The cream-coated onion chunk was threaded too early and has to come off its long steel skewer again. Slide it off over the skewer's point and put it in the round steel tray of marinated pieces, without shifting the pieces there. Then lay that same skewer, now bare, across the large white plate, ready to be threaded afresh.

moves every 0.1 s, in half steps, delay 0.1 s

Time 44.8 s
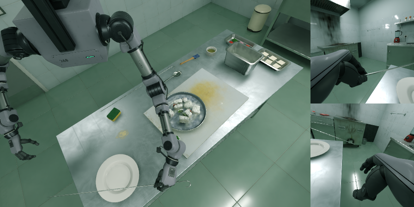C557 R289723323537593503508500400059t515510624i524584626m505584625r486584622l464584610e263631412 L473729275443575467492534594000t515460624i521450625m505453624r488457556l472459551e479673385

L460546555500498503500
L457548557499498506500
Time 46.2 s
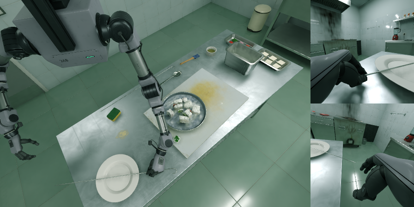C557 R289723323537593503508500400059t515510624i524584626m505584625r486584622l464584610e263631412 L458761294442574466488534593000t515460624i521449626m505453624r488457556l472459551e472675386

L500500500500500497500t501493498i500501500
L498500501501498494500t500501500i500499500m500501500
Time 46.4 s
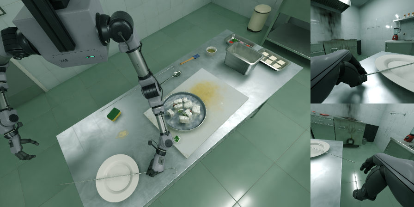C557 R289723323537593503508500400059t515510624i524584626m505584625r486584622l464584610e263631412 L458761294442574466489534593000t515460624i521449626m505453624r488457556l472459551e472675386

L498500501501496492500m500499500
L498500501500496490500t500501500
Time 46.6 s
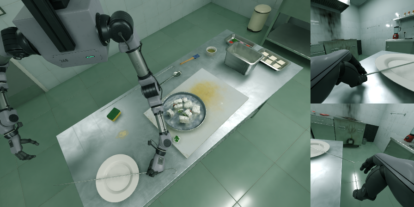C557 R289723323537593503508500400059t515510624i524584626m505584625r486584622l464584610e263631412 L458761295444576466489534593000t515461624i521449626m505453624r488457556l472459551e472676387

L498498501500496490500t500500499i500498501m500498500
L500496500501496492500t500500499i500496501m500498500
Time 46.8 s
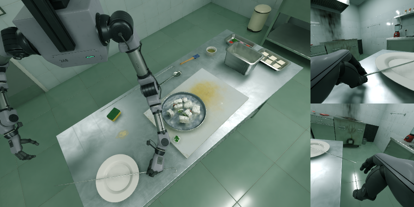C557 R289723323537593503508500400059t515510624i524584626m505584625r486584622l464584610e263631412 L458761295448578465489534593000t515463625i521451625m505452624r488457556l472459551e470677390

L500492500t500504500i501490502m500494501
L499482498t500502500i501490501m500496500r500501503l500501502
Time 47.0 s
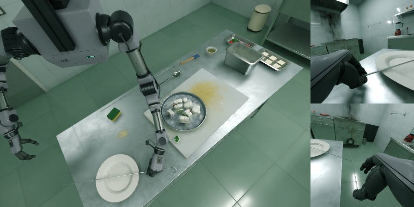C557 R289723323537593503508500400059t515510624i524584626m505584625r486584622l464584610e263631412 L458761295450579465488534593000t515463624i521450626m505450624r488457556l472459551e469677392

L500464500t500505500i501491500m500493500r500502504l500502503
L500446500t500506500i501490499m500492501r500502506l501502505
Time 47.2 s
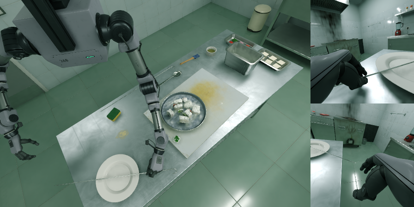C557 R289723323537593503508500400059t515510624i524584626m505584625r486584622l464584610e263631412 L458758294450579465488534593005t515466624i521445627m505447624r488458558l472460552e468678394

L500424500t500509500i501491498m500489501r500501505l500502505
L500410500t500510500i501489499m500488501r500501505l500501504
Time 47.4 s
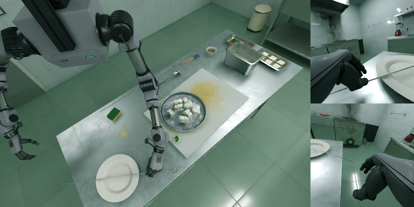C557 R289723323537593503508500400059t515510624i524584626m505584625r486584622l464584610e263631412 L458751295450579465488534593014t515470624i522440626m505441625r489459561l473461555e467679399

L500408500t500511500i501489500m500488500l500501503
L500410500t500511500i501489500m500488500r500500502
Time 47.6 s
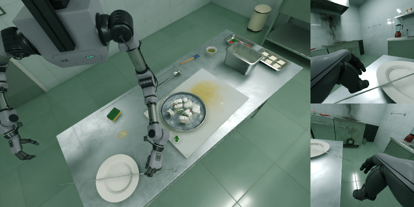C557 R289723323537593503508500400059t515510624i524584626m505584625r486584622l464584610e263631412 L458741295450580465489534593027t515476624i522433625m505434625r489460564l473462558e466679405

L499420498t500511500i501489500m500489500r500500501
L500436500t500511500i501489500m500489500
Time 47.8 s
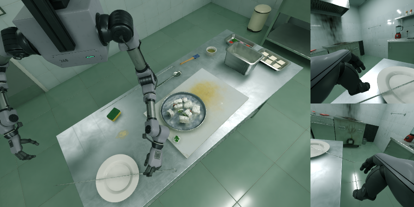C557 R289723323537593503508500400059t515510624i524584626m505584625r486584622l464584610e263631412 L458732295451580465488534593041t515482624i523426625m505426625r489460565l473463559e465679410

L500458500t500510500i501490500m500490500
L500474500
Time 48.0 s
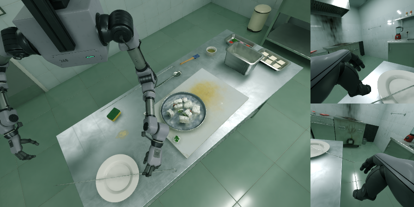C557 R289723323537593503508500400059t515510624i524584626m505584625r486584622l464584610e263631412 L458726295450579465488534593055t515489624i524419625m505419625r489460566l473463559e465679412

Lt500502500
L500498500t500499500
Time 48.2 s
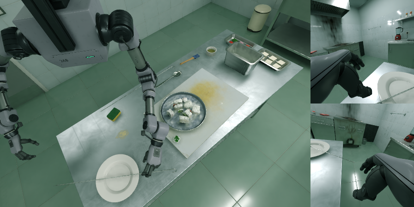C557 R289723323537593503508500400059t515510624i524584626m505584625r486584622l464584610e263631412 L458723295450579465488534593063t515493624i524415625m505415625r489460566l473463559e465679412

hold
hold
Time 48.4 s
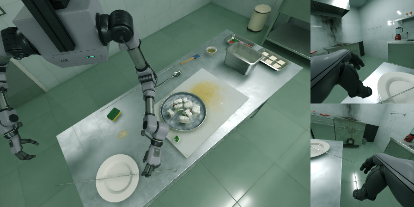C557 R289723323537593503508500400059t515510624i524584626m505584625r486584622l464584610e263631412 L458723295450579465488534593063t515493624i524415625m505415625r489460566l473463559e465679412

hold
hold
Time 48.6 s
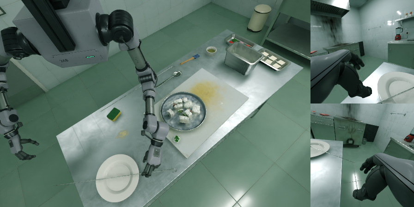C557 R289723323537593503508500400059t515510624i524584626m505584625r486584622l464584610e263631412 L458723295450579465488534593063t515492624i524415625m505415625r489460566l473463559e466679412

hold
hold
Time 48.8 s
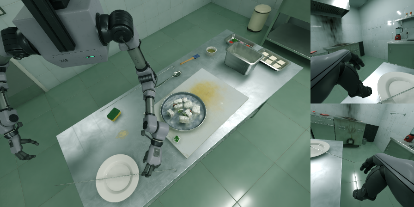C557 R289723323537593503508500400059t515510624i524584626m505584625r486584622l464584610e263631412 L458723295450579465488534593062t515492624i524415625m505415625r489460566l473463559e466679412

hold
hold
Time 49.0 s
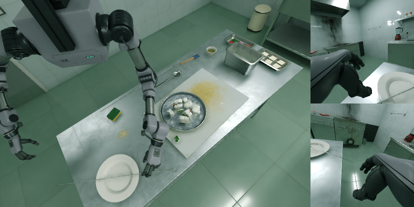C557 R289723323537593503508500400059t515510624i524584626m505584625r486584622l464584610e263631412 L458723295450579465488534593062t515492624i524415625m505415625r489460566l473463559e466679412

done
